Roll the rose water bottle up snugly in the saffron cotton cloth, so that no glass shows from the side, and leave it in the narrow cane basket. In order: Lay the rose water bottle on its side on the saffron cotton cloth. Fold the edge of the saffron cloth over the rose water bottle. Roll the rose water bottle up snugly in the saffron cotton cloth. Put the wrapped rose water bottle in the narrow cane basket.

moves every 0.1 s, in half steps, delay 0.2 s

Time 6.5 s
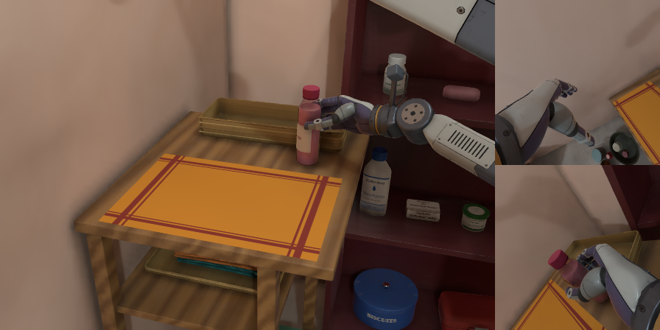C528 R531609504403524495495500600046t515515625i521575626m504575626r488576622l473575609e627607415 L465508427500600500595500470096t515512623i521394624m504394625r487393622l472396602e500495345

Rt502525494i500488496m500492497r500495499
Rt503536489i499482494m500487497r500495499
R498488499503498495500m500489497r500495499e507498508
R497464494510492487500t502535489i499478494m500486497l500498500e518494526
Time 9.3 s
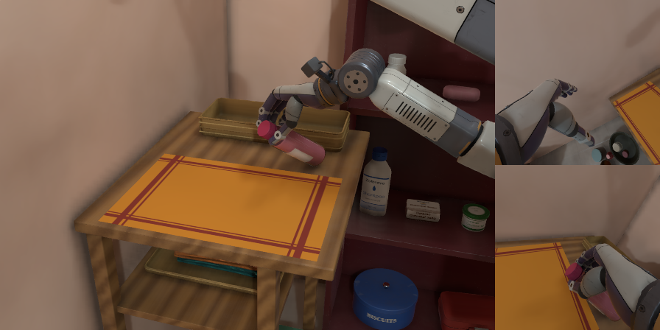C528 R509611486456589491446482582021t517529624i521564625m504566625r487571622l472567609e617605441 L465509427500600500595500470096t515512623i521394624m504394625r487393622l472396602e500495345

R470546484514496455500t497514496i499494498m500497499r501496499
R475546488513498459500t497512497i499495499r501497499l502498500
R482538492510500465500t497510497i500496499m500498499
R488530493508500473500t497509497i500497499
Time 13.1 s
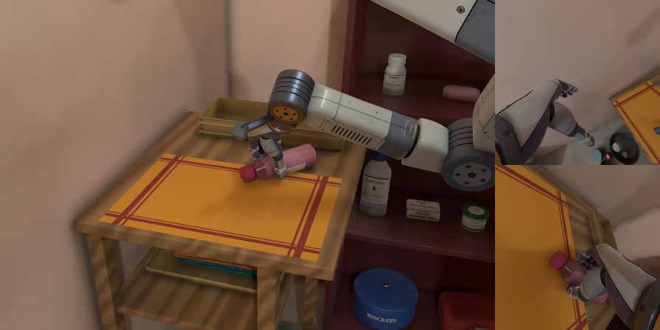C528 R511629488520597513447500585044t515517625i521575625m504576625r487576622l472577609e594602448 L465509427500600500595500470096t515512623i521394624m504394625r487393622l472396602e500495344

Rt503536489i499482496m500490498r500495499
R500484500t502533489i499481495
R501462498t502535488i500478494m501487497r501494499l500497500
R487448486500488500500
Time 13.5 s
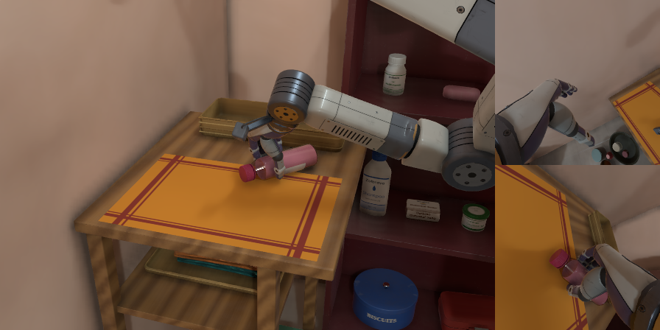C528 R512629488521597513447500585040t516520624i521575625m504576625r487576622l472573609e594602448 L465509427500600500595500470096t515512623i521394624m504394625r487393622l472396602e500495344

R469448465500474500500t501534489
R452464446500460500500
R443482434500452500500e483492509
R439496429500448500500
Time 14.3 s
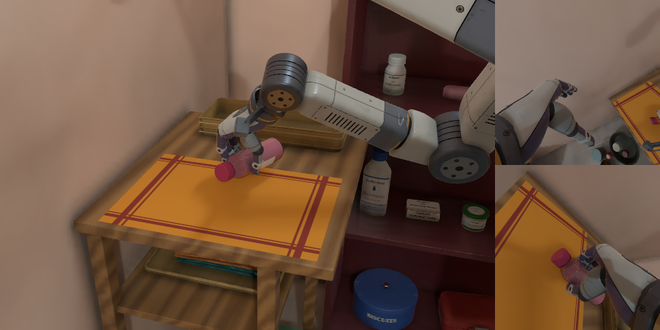C528 R496619471513597520416500554040t517520624i521574625m504575626r488575622l472571609e588600451 L465509427500600500595500470096t515512623i521394624m504394625r487393622l472396602e500495345

R479538477499482502500
R497544494
R501534498t499534489
R500518500
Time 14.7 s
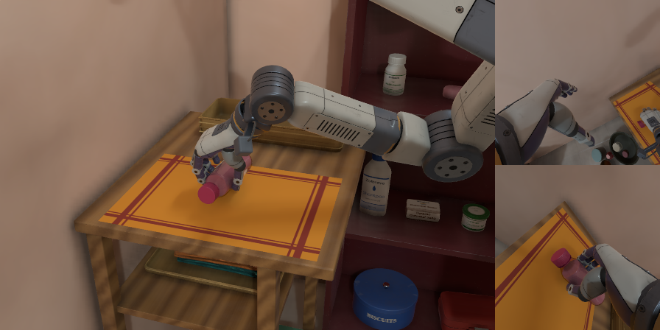C528 R487623461508597523405500530040t517520624i521574625m504575626r488575622l472571609e586599451 L465509427500600500595500470096t515512623i521394624m504394625r487393622l472396602e500495345

R500508500
hold
hold
R502500501t499530491i500482496m500490497r500496499
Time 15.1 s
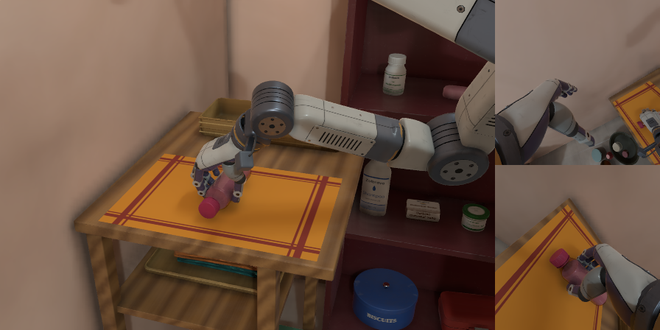C528 R487628461507597523405500530040t516520624i521574625m504575626r488575622l472571609e587600450 L465508427500600500595500470096t515512623i521394624m504394625r487393622l472396602e500495344

Rt499514497i500492499m500495499r500498500
Rt500499500i500501500m500501500r500501500
Rt500498500i500503500m500503500r500502500l500503500
Rt500496500i500505500m500505500r500504500l500505500
Rt499488500i500512500m500512500r500512500l500517500
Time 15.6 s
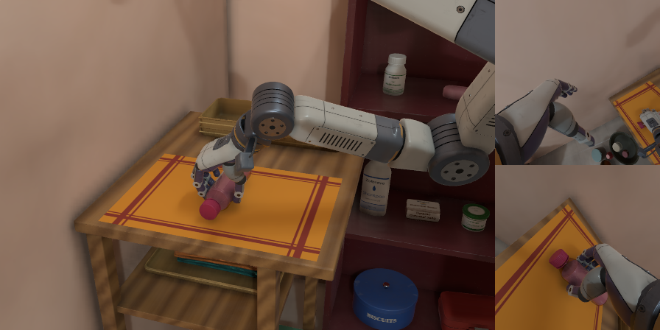C528 R487629461507597523405500530043t516518624i521575626m504576626r488576622l472571609e587600450 L465509427500600500595500470096t515512623i521394624m504394625r487393622l472396602e500495344

R500500500m500509500r500509500
Rt499493500i500505500m500504500r500505500
Rt499499500
R500484500
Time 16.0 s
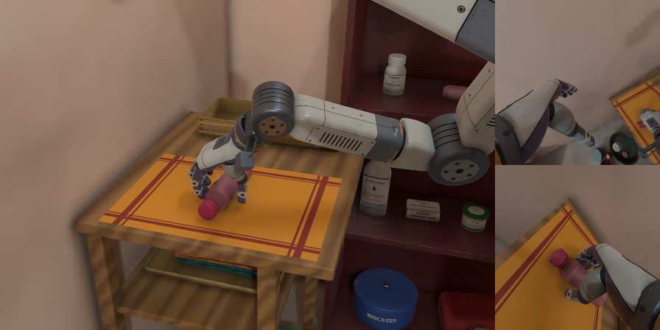C528 R487628461507597523405500530065t516507625i521587626m504587626r488586622l472587610e587600450 L465508427500600500595500470096t515512623i521394624m504394625r487393622l472396602e500495344

R500462500t500501500
R490444506499500502500t500501500
R477438512495500502500
R451452526487500502500
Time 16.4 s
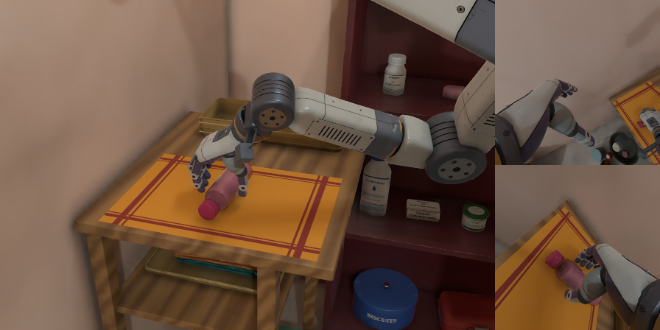C528 R487623461507597523405500530063t515508625i521586626m504586626r488586622l472588609e586600450 L465509427500600500595500470096t515512623i521394624m504394625r487393622l472396602e500495344

R425476541481500505500
R411494549478500506500
R410498551477500508500
R425498541482500508500
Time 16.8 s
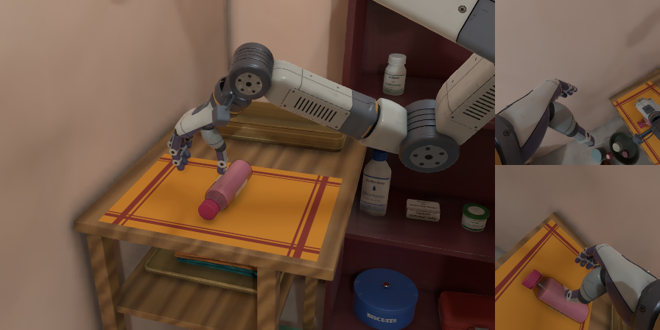C528 R475615467504599513405500530063t515508625i521586626m504586626r488586622l472588609e576595453 L465508427500600500595500470096t515512623i521394624m504394625r487393622l472396602e500495344

R446500532487500507500
R470500518493500505500
R487500507
R497500501
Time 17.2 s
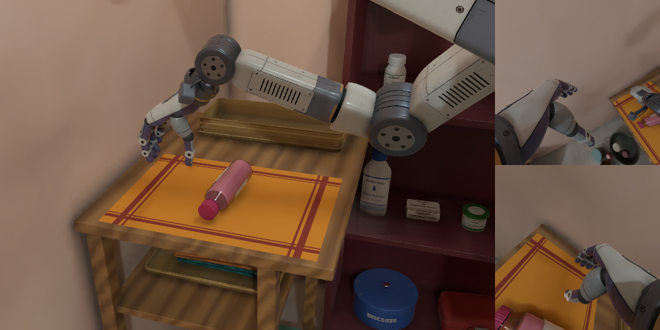C528 R461615475501600501405501530063t515508625i521586626m504586626r488586622l472588609e563588454 L465509427500600500595500470096t515512623i521394624m504394625r487393622l472396602e500495344

R500502500500500500500
hold
Rt500502500i500499500m500497500r500498500l500498500
R488508505t500511500i500489500m500488500r500488500l500488500
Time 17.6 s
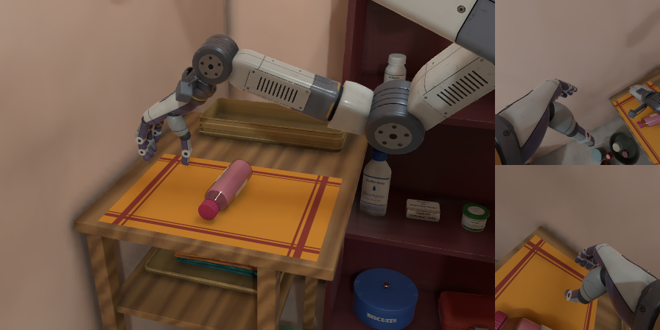C528 R460615475500600500405500530063t515508625i521586626m504586626r488586622l472588609e562587454 L465508427500600500595500470096t515512623i521394624m504394625r487393622l472396602e500495344

R470518509t500511500m500488500
R455532512t500511500i500489500m500494500r500494500l500491500
R447544514t500503500m500496500r500496500
R457548511t500503500
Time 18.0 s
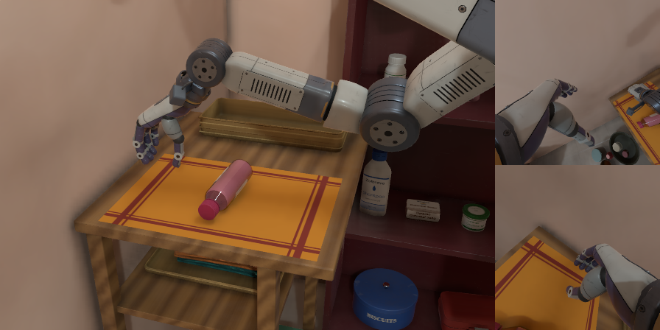C528 R456618476500600500405500530043t515517625i521576626m504575626r488575622l472577609e560586453 L465508427500600500595500470096t515512623i521394624m504394625r487393622l472396602e500495344

R481544505t500503499i500497499m500497499
R497540501t500501500i500500499m500499500
R503534499
R500524500t500499500i500501500
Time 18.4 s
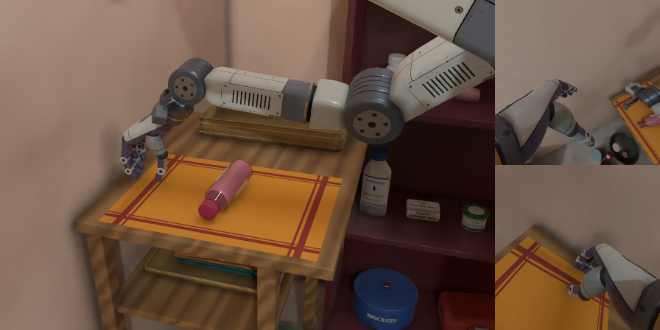C528 R449626478500600499405501530036t515521624i521572626m504572626r488573622l472575610e552581451 L464509427500600500595500470096t515512623i521394624m504394625r487393622l472396602e500495344

R500512500
Rm500501500
Rt500501500
Rt500503500i500499500m500498500r500497500l500499500
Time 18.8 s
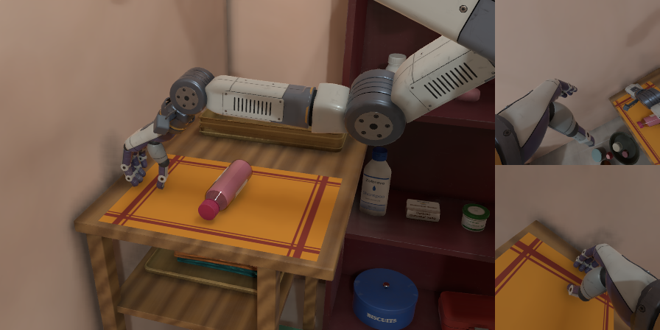C528 R450631478500600500405500530036t515520624i521572625m504571625r488573622l472575610e552581450 L465508427500600500595500470096t515512623i521394624m504394625r487393622l472396602e500495344

R503506499t500505500i500496500m500495500r500495500l500496500
R505506498r500495500
Rt500505500i500496500m500495500r500494500l500496500
R507506499t501505500i500496500m500495500r500494500l500495500
R507506499m500495500r500494500l500494500
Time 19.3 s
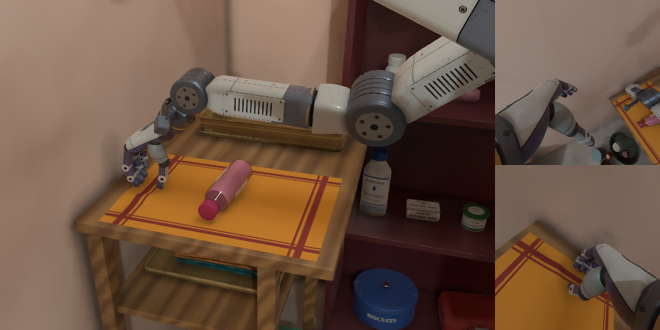C528 R450631478500600500405500530032t515522624i521570625m504569625r488569622l472573610e553582450 L465508427500600500595500470096t515512623i521394624m504394625r487393622l472396602e500495344

R507506499t501505500i500496500m500495500r500494500l500494500
R505506498t500504500i500496500m500495500r500494500l501494500
R505506498t500504500i500496500m500495500r500494500l501493499
R507506499t500505500i500496500m500495500r500494500l500493500
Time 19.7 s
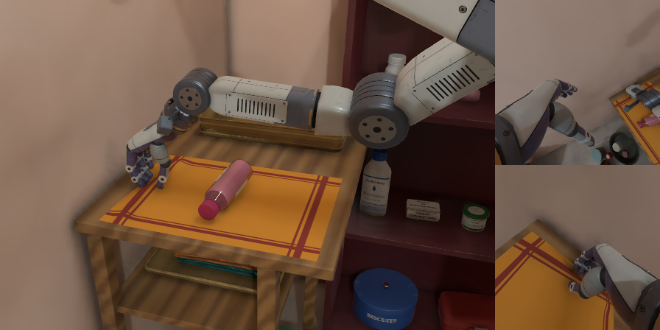C528 R451631477500600500405500530023t515527624i521565625m504563625r488562622l472567610e554583451 L465508427500600500595500470096t515512623i521394624m504394625r487393622l472396602e500495344

R507506499i500496500m500495500r500494500l500494500
R507506499t500505500i500496500m500495500r500494500l500495500
R505506498t500505500i500496500m500495500r500494500l500494500
R505506498t500505500i500496500m500495500r500495499l500494500
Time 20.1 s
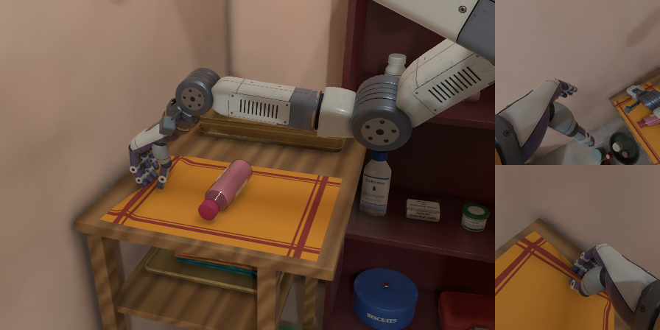C528 R452631477500600500405500530011t515532624i521560625m504556625r488554622l472558610e555584451 L465508427500600500595500470096t515512623i521394624m504394625r487393622l472396602e500495344

R507506499t500505500i500496500m500495500l500494500
Rt500505500i500496500m500495500
Rt500505500i500495500r500499500
Rt500506500i500495500
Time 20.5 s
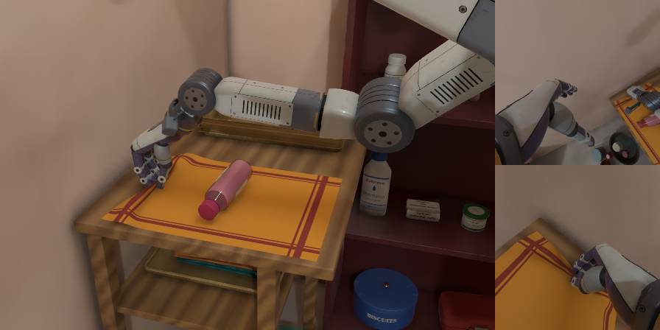C528 R453631477500600500405500530000t515537624i521555625m504550625r487548621l472551610e556585451 L465508427500600500595500470096t515512623i521394624m504394625r487393622l472396602e500495344

Rt500507499i500495499
Rt500506498m500498499
Rt502521492i499489496m501494497
Rt504533484i498482492m501490494
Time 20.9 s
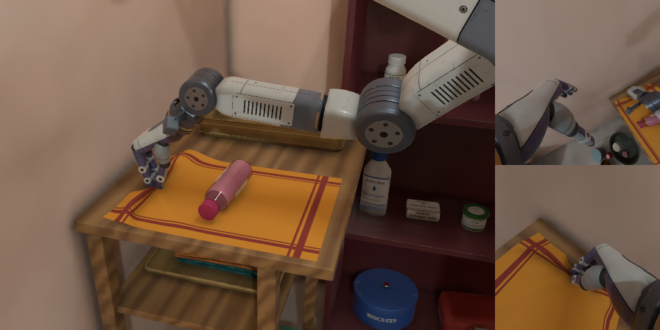C528 R454630477500600500405500530000t515539626i522552626m504548626r487547621l472549609e557585451 L465508427500600500595500470096t515512623i521394624m504394625r487393622l472396602e500495344

Rt505539479i497479490m502489494
hold
hold
hold
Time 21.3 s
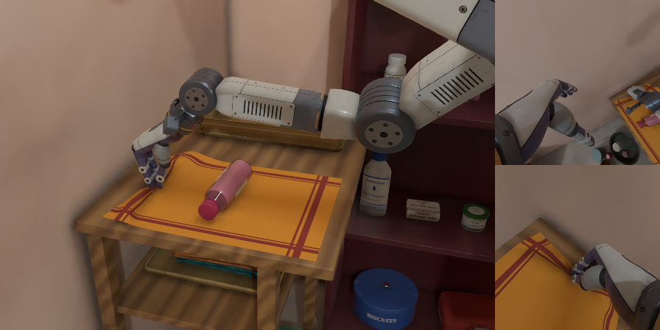C528 R454631477500600500405500530000t514540625i520552626m502546625r487547621l472549609e557585451 L465508427500600500595500470096t515512623i521394624m504394625r487393622l472396602e500495344

hold
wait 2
R510488494501500503500
R521466491502500505500
R533438491504500509500
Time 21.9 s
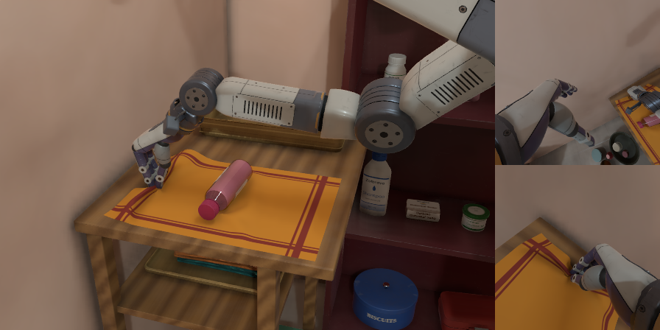C528 R454631477500600500405500530000t515541625i521552626m503545625r487547621l472549609e557585451 L465508427500600500595500470096t515512623i521394624m504394625r487393622l472396602e500495344

R543424489505500512500
R552420485503500515500
R558426482503500515500
R567436478505500516500
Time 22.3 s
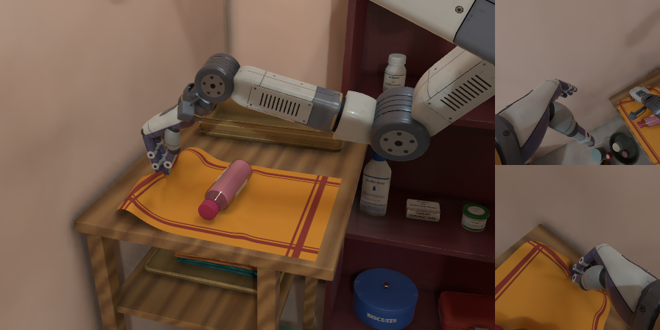C528 R460620475493600503405493530000t515541625i522552626m503545625r487547621l472549609e565590452 L465509427500600500595500470096t515512623i521394624m504394625r487393622l472396602e500495344

R575448475505500516500
R585464474504500518500
R591482473505500519500
R592504471505500519500
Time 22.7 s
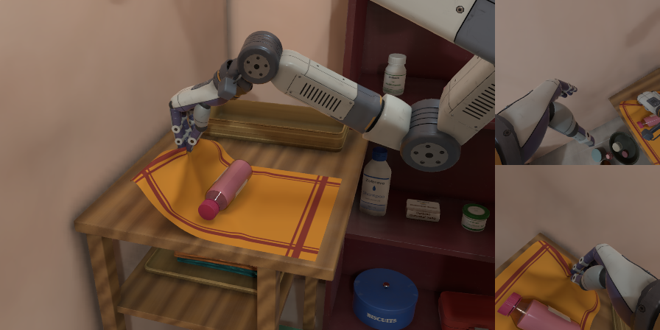C528 R471607471482598506406481530000t515541625i522552626m503546625r487547621l472549609e580596454 L465509427500600500595500470096t515512623i521394624m504394625r487393622l472396602e500495344

R589524472507500520500
R580546476508500523500
R569562479507500524500
R547570485504500521500
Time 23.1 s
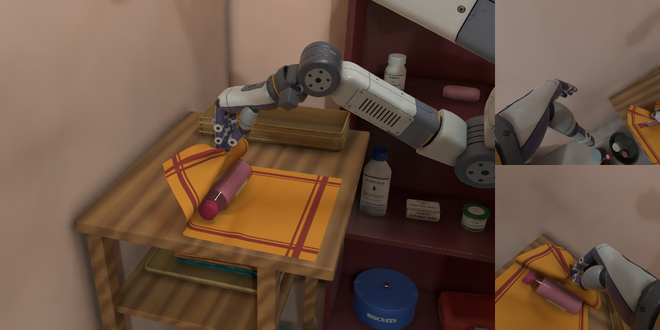C528 R489604465468594510410467529000t515541625i522552626m503546625r487547621l472549609e604603449 L465508427500600500595500470096t515512623i521394624m504394625r487393622l472396602e500495344

R527568492503500515500
R508560498502500508500
R497546501
R495526502
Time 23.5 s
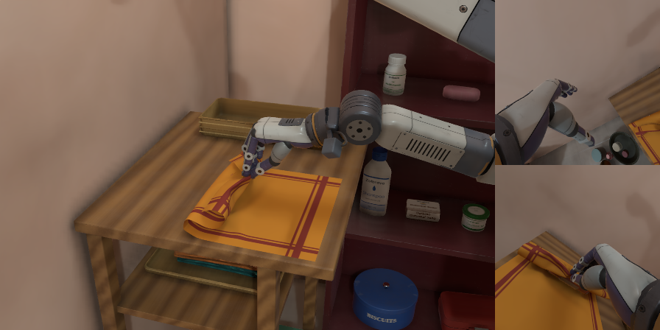C528 R501618462453587515417451527000t515541625i522552626m503546625r487547621l472549609e624604438 L465508427500600500595500470096t515512623i521394624m504394625r487393622l472396602e500495344

hold
hold
hold
hold
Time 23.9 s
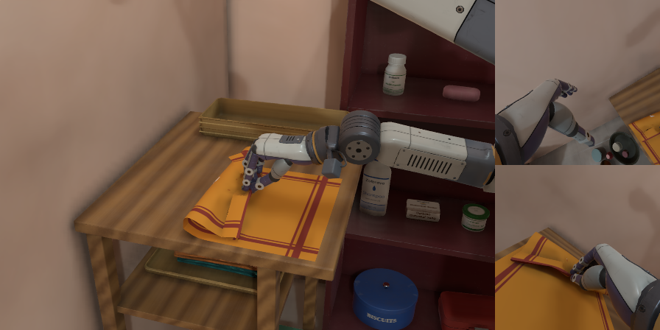C528 R501624462452586515418450526000t515541625i522552626m503546625r487547621l472549609e625604436 L465509427500600500595500470096t515512623i521394624m504394625r487393622l472396602e500495344

hold
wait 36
R501498498t505536481m502492495l500501500
R503496499t503523488i498488494m502499497r499506501l499505500
R503494499t501501497i499504498m500514501r500514501l498516501
